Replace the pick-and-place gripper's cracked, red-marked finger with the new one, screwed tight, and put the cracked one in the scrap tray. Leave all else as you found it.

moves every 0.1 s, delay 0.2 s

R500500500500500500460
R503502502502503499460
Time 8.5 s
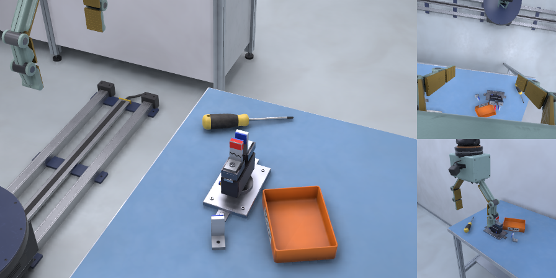C541 R443645468500600500541500591176e365488520

R507506505505508497460
R514513509511516495460
R522520515517524493460
R528524519522530492460
R529525520524532492460
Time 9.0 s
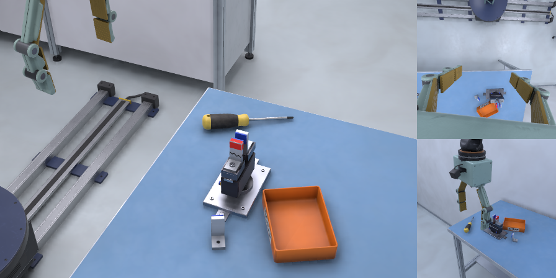C541 R448649471506599510556488582139e367490517

R529524520524533492460
R529524520524533493460
R529524520524533494460
R529524519524532496460
R529524519523532497463
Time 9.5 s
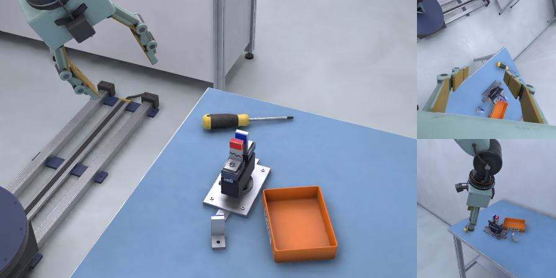C541 R464662482531587539587458524104e376500502

R529524519521532498500
R528524519520531499500
R529525520520530500500
R530526520519530501500
R530526520516530502500
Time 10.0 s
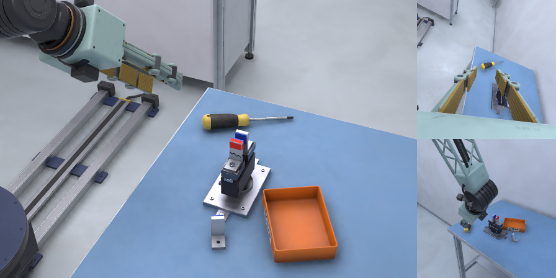C541 R480675493557570544581462456060e387511492

R529526520515529503500
R530526520513528504500
R530526520511527504500
R529525521509526503500
R528525520508525503500
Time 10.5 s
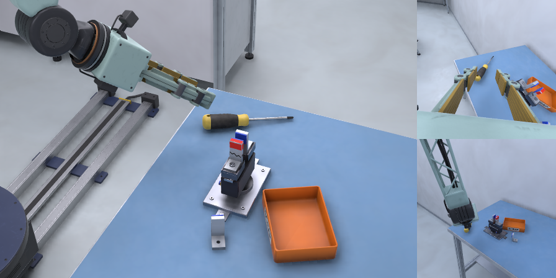C541 R496690503572563529547487413060e405522496

R523522517506521502500
R515514512503515501500
R508508506501509501500
hold
hold
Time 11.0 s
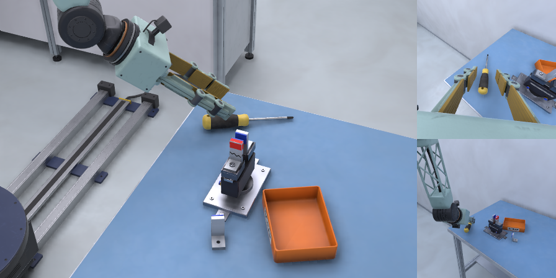C541 R508701512576564511513501401060e421530511

hold
hold
hold
hold
R500507500
R499514501
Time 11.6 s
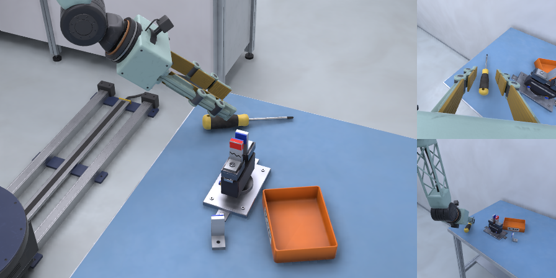C541 R509701512576565509512500401060e422531513

R499521501
R499524500500499499500
R500520499
R499513500500500500500
R499504501
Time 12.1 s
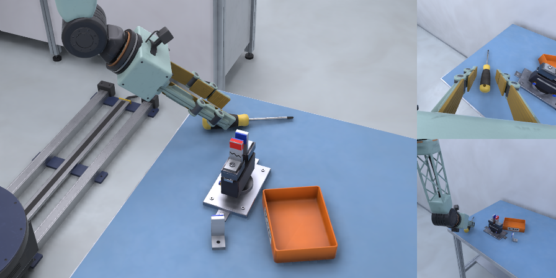C541 R508709512576564509512500401060e427538511

hold
hold
R500500500500500500460
R500501500500500500460
R500500500500500500460
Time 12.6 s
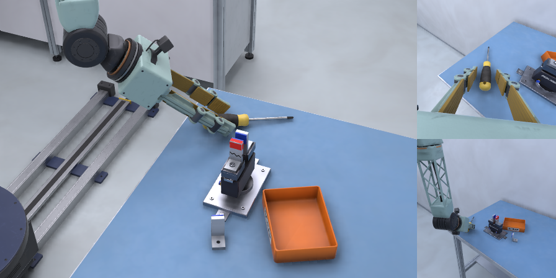C541 R508712512576564509512500401060e429541510

hold
hold
R500501500500500500460
R500501500500500500464
hold
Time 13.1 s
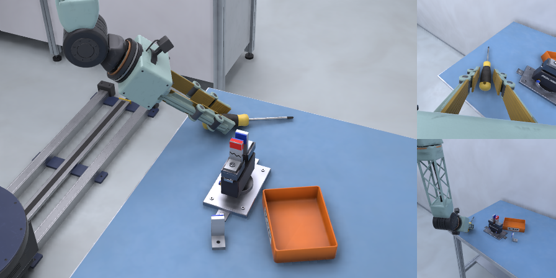C541 R508712512576564509512500401036e429541510

hold
hold
R500496499502499499500
R499491497505499498500
R498483492510498495500
R496477487514496493500
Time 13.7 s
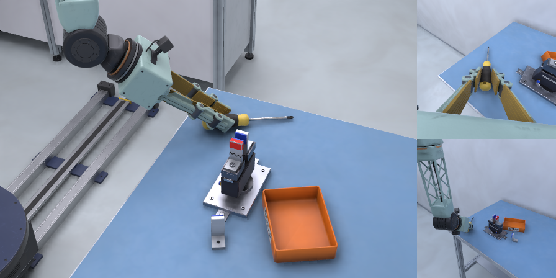C541 R508712512576564510512501401032e429541509

R494475479519494492500
R492475474522492492500
R491476468523490493500
R491476465521488494500
R492475462518486495500
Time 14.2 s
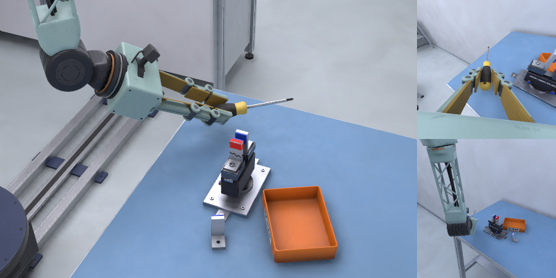C541 R506700504581551530519525405032e419541490

R495474460514484496500
R497473457510483497500
R499472455506482499500
R500472456501482501500
R503470458496483503500
